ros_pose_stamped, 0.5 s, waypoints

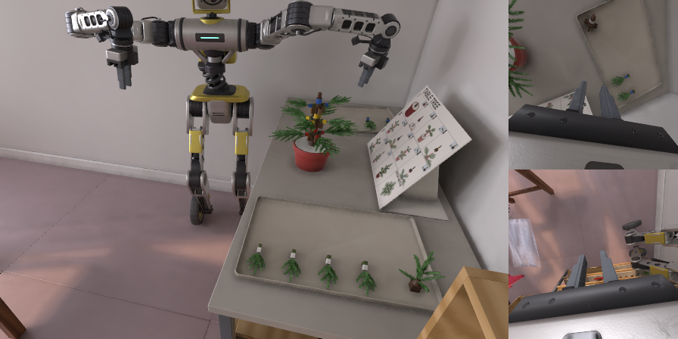R 396 -252 1050, -2 -16 -99, -99 12 0, 25. L 248 604 1035, -28 -10 -96, -74 65 15, 25. Base. Camera 1374 242 1376, -83 -4 -56, -5 100 1
right_pose: {position: {x: 0.3958, y: -0.2516, z: 1.0497}, orientation: {x: 0.663, y: -0.744, z: 0.054, w: 0.061}}
right_gripper: {position: 0.0252}
left_pose: {position: {x: 0.2477, y: 0.6041, z: 1.0350}, orientation: {x: 0.417, y: -0.897, z: -0.014, w: 0.148}}
left_gripper: {position: 0.0252}
base: {forward: 0.0000, left: 0.0000, turn_left: 0.000}

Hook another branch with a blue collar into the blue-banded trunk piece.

right_pose: {position: {x: 0.3958, y: -0.2516, z: 1.0502}, orientation: {x: 0.663, y: -0.744, z: 0.053, w: 0.061}}
left_pose: {position: {x: 0.1479, y: 0.6864, z: 0.9729}, orientation: {x: 0.140, y: -0.961, z: -0.013, w: 0.237}}
base: {forward: 0.0000, left: -0.0001, turn_left: 0.000}
